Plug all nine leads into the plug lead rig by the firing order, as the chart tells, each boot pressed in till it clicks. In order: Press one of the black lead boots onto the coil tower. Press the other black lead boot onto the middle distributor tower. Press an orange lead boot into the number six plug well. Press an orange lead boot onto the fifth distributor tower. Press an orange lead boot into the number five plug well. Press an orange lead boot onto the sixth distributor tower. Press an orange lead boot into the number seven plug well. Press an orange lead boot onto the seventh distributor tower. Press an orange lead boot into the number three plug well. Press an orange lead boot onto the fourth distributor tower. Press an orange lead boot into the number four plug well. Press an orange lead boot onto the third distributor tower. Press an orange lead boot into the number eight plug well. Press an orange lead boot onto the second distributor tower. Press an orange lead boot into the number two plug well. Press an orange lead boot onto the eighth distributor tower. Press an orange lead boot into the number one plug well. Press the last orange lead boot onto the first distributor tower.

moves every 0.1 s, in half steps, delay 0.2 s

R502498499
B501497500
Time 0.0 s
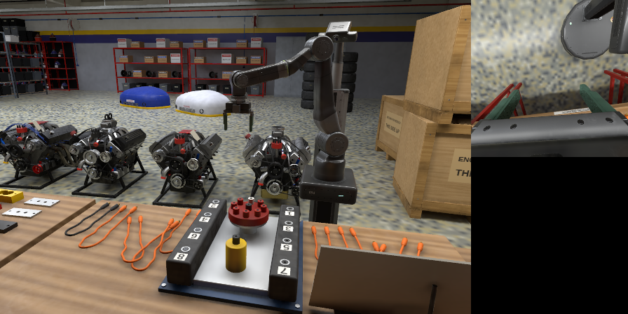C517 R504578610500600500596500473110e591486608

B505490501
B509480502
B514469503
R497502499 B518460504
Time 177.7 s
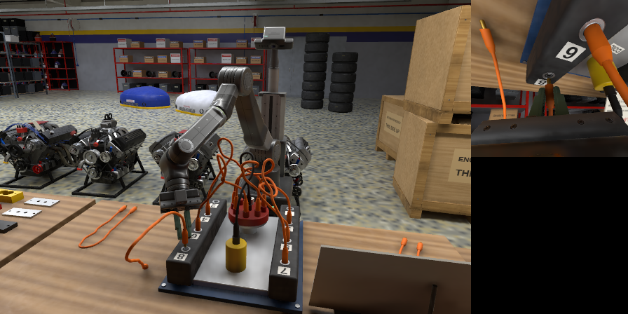C517 R467616437521572434595500531014e501517536

hold
R502502502498500498500
R502506500496498499500
R502508500
R502508502498500498500
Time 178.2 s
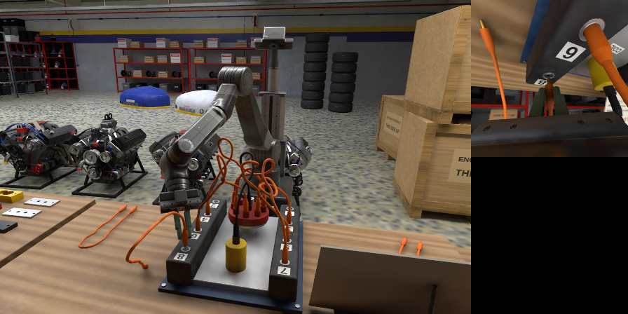C517 R467617437522572434595500531014e500518535

R502510502
R500510502
R502510502
R502514502
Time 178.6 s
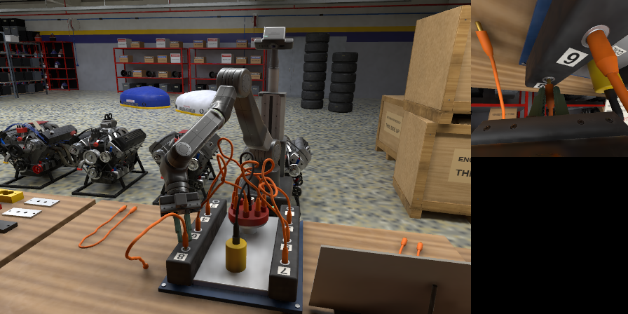C517 R467619437522570433595499531014e499519535

R502516500
R502516500
R502520500
R502524500502500502500
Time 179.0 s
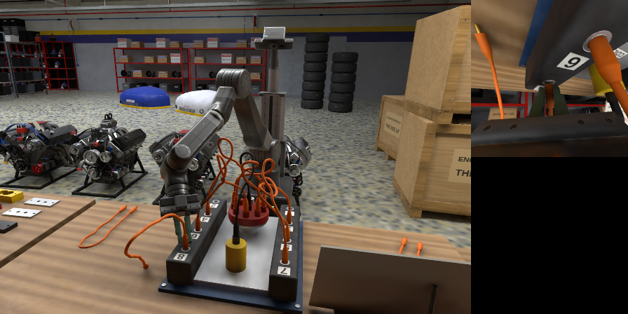C517 R467620437523570432595500531014e499519534

R502526500
R502526500
R502530500
R502534500
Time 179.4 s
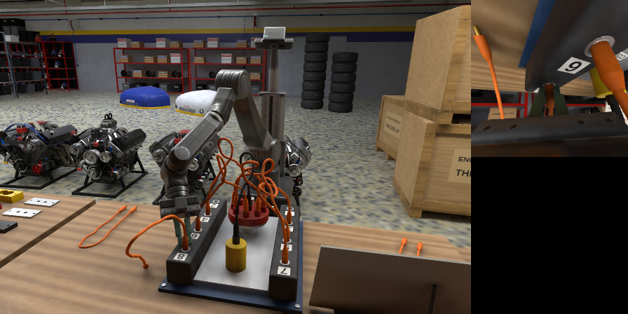C517 R467621437523569432595500531014e498520534

R502540500
R502544500
R500502498504500501500
hold
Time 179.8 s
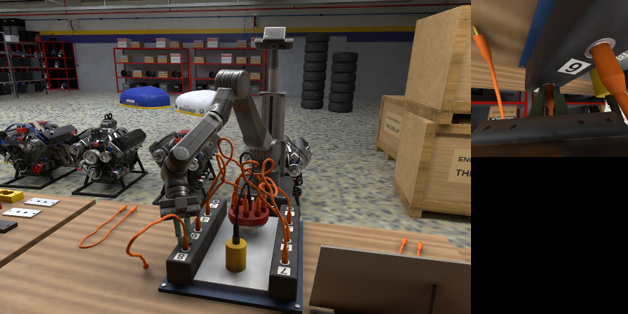C517 R467621437523568430595500531014e498520534

hold
hold
hold
hold
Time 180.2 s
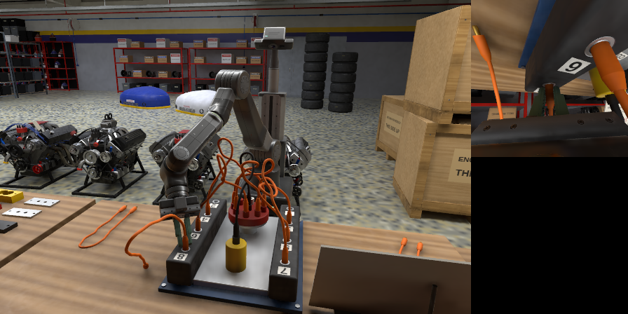C517 R467621437523569432595499532014e498520534

R500498502500500500500
hold
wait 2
R502498502500500500511
hold
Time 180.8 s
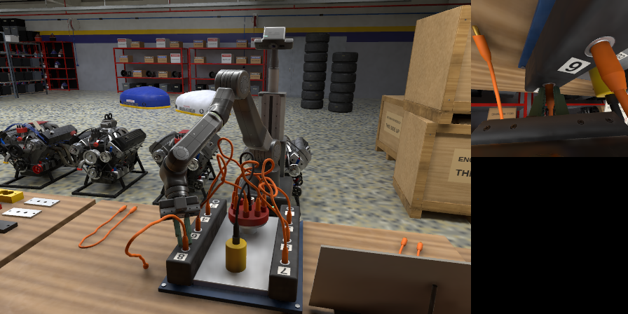C517 R467621437524569432595499532014e498520534

hold
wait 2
R500500502
hold
hold
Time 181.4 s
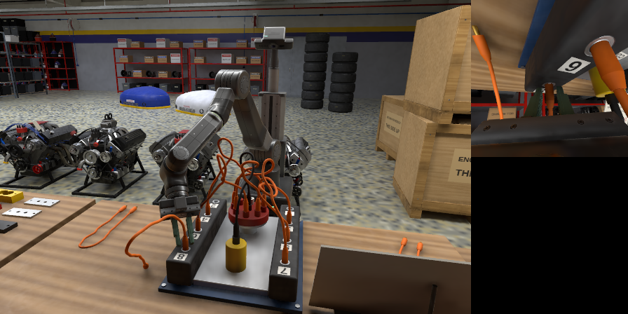C517 R467621437524569432595499532025e498520534

hold
R500482508503502503500
R497464515
R494440528505500503500
R488422537511498504503
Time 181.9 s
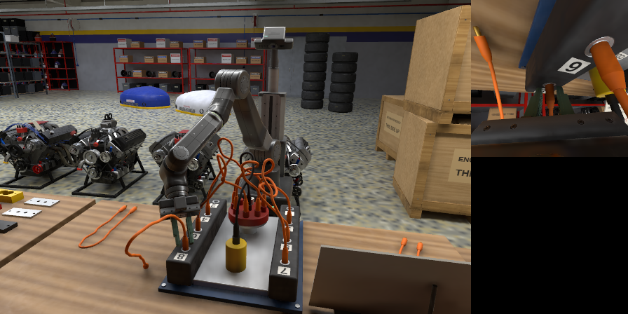C517 R467619438522570433595500531025e500517536

R485406536520498508500
R488406529531498512506
R490418521542496515500
R487440517547496518500
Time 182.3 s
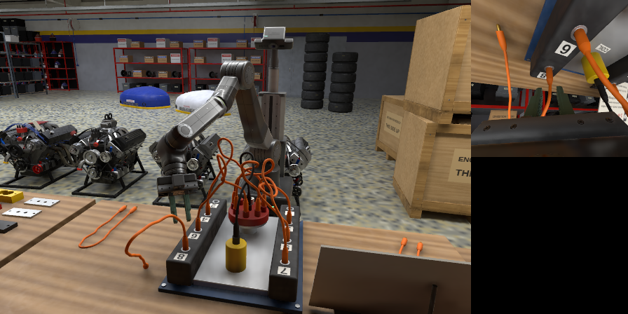C517 R464602445520578441595500532030e505510544

R485488516549496518500
R487540515547496518500
R487588515547496516500
R489606517542496515500
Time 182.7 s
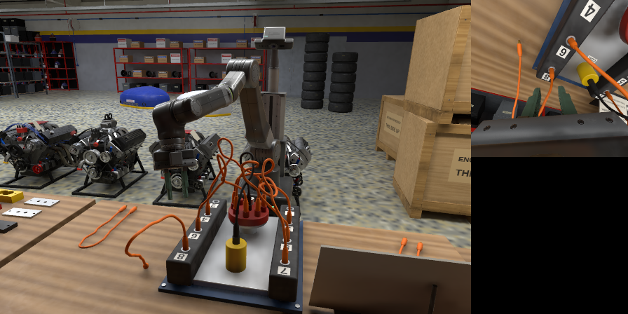C517 R460594449510595472594501535031e507514537

R491594514534498513500
R494566511525498511500
R496534509
hold
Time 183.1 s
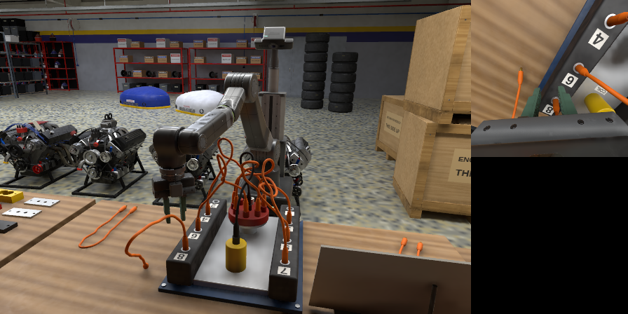C517 R458614452500600500593500537031e506525524

R502498502500500500500
hold
hold
R483506496
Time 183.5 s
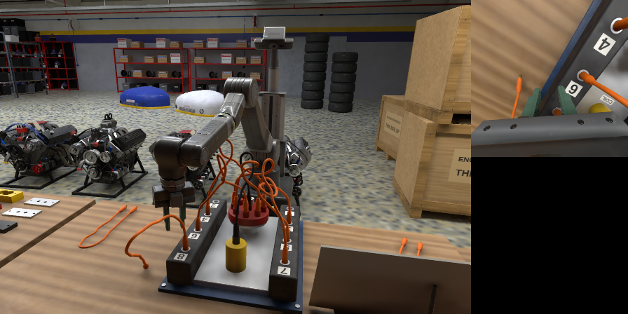C517 R458617452498600504593500538031e506526523

R463514488500502502500
R440532480502504502500
R429548475502504502500
R430564472504504501500
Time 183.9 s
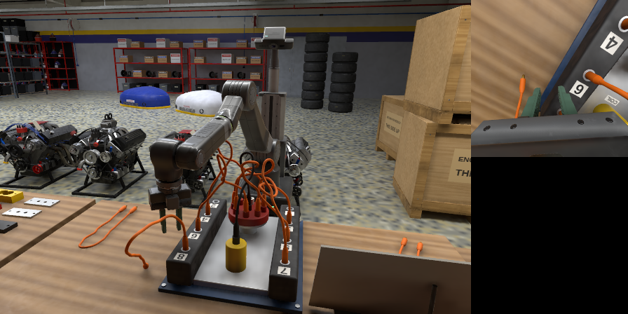C517 R452619450498600504593501537031e501533519

R443570474502504502500
R465566479500504502500
R484554483500502502500
R499538486
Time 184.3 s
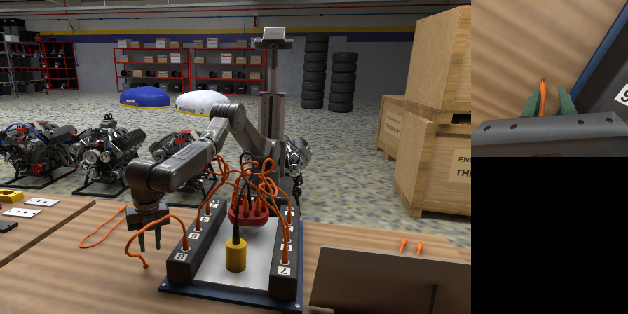C517 R438634444498600507594500534031e493551511

R504526489
R503512495
hold
hold
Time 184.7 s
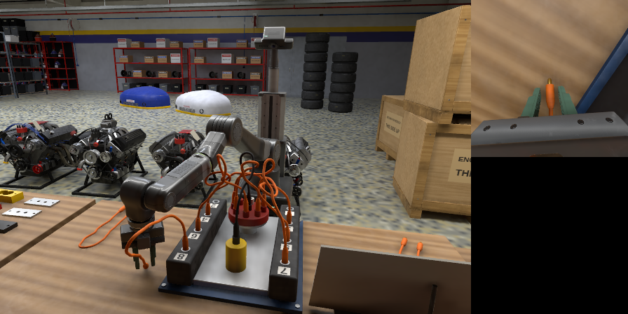C517 R437642441497600507594500534031e492557508

hold
hold
R502498502500500500469
hold
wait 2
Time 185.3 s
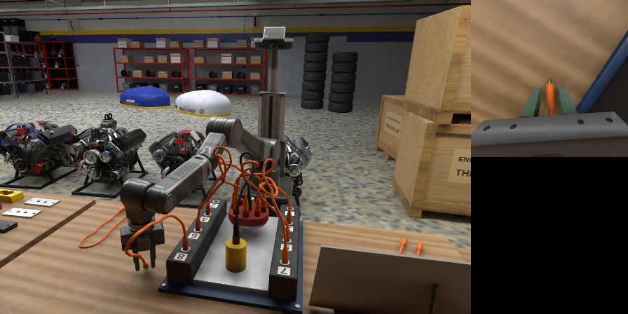C517 R437642441497600507594500534031e492557508

hold
hold
R502494502
R500478508498500500500
